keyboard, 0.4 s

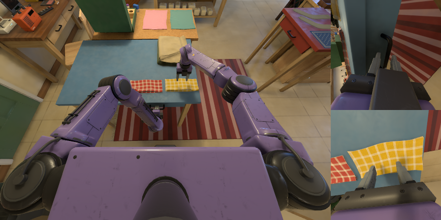R 120 634 528, 0 100 0, 100 0 1, 57. L -64 779 350, -2 62 79, 1 79 -62, 31. Base. Head 0 66. Camera 1485, 0 91 41, 100 0 0

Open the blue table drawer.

L> f3 w4
